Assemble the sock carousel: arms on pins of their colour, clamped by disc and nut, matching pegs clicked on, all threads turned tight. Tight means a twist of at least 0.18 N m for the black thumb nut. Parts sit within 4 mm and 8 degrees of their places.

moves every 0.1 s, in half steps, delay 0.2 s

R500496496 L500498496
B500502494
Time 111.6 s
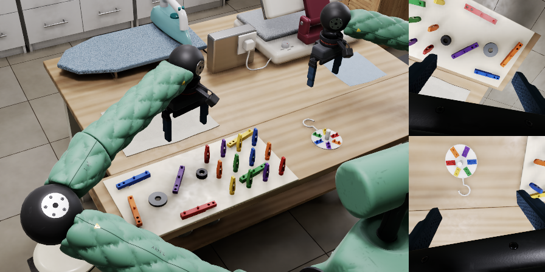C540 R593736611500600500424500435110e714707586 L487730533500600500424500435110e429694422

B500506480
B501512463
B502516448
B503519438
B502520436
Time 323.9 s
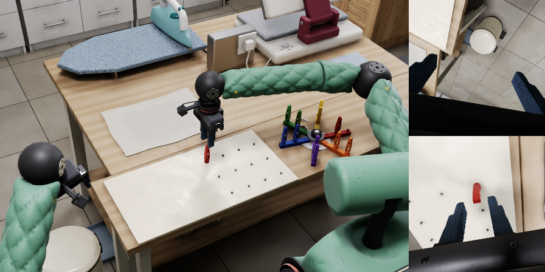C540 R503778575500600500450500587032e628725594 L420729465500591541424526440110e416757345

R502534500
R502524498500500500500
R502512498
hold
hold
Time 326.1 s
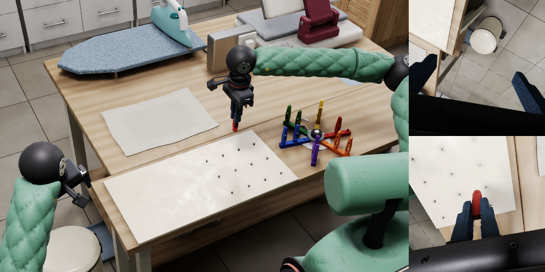C540 R530758585499600500455500589011e656718593 L420729466500591541424526440110e416757345

R620496537500506500500e605512481
R622496539500504500500e603516478
R622498541500504500500e599520474
R620498541500504498500e597518470
R620498539500506500500e595520466
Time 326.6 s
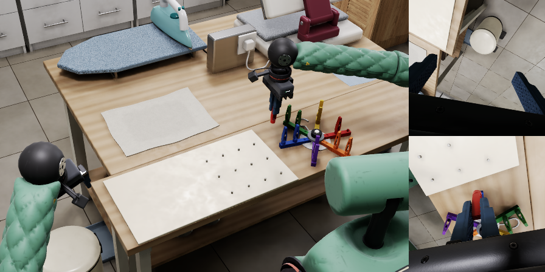C540 R561758596500600500459500591011e687722587 L420729466500591541424526440110e416757345

R618498537e589524464
R620498539500504500500e586524460
R620498539500504498500e584520456
R622498541500506498500e580520455
R618498539500506500500e574524455
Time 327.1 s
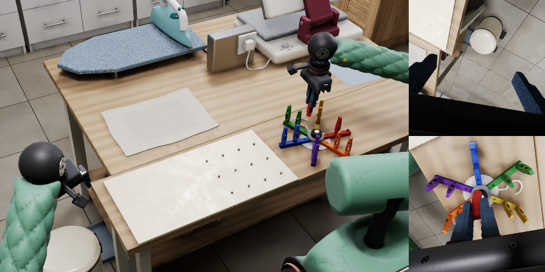C540 R593758607500600500462500593011e713727576 L420729466500591541424526440110e416757345

R618502539500506500500e570522453
R616512537e568524451
R603530532500504498500e556528458
R569566523500504498500e537532472
R537594512500504500500e523532483
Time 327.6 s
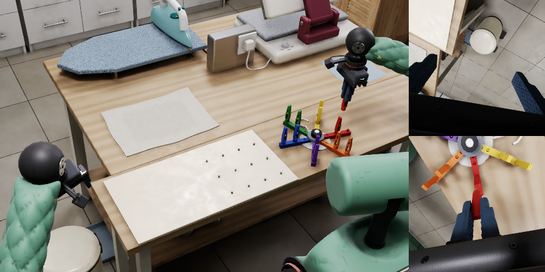C540 R619760616499600500466500594011e730732565 L420729466500591541424526440110e416757345

R512590503
R504564498502502500500
R502532498
hold
hold
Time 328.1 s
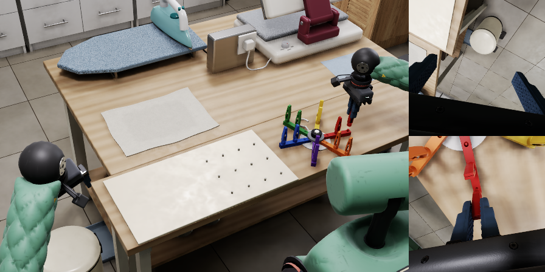C540 R627780619500600500469500595011e737740560 L420729466500591541424526440110e416757345

hold
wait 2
R502506498
R500514498
R500516500
R502514500
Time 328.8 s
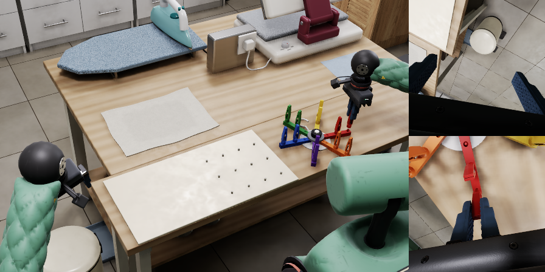C540 R627781619500600500469500595011e737740560 L420729466500591541424526440110e416757345

R502514498
R502514498
R502522498
R502528498
R502528498
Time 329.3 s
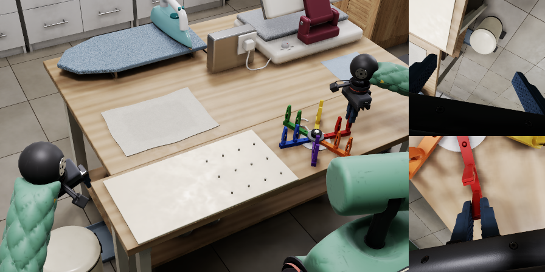C540 R626784619500600501469499595011e737741560 L420729466500591541424526440110e416757345

R502518498
R502510498
R502500498
R502498498
hold
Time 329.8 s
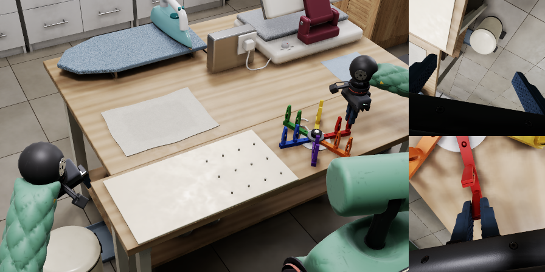C540 R626785619500600500469500595011e737742560 L420729466500591541424526440110e416757345

hold
hold
R502498498500500500511
hold
hold
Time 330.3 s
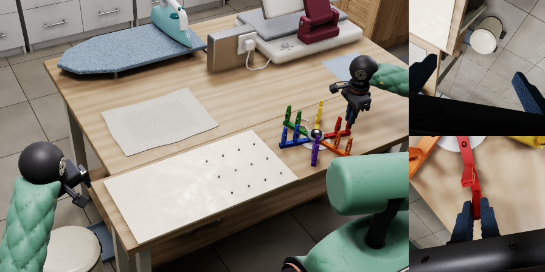C540 R626785619500600500469500595011e737742560 L420729466500591541424526440110e416757345

hold
R502492498
R502474498
R502450498500500502540e490484506
R502418498500500502540e490474506
R502392496500500500540e488470509
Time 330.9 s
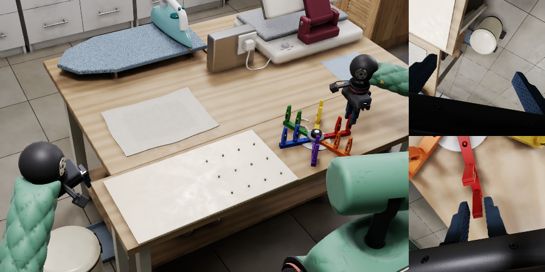C540 R626783619500600500469500595022e737741560 L420729466500591541424526440110e416757345

R504380490500500500540e484468511
R507380482500500500527e488468507
R514394461e498468496
R519414441
R521458439
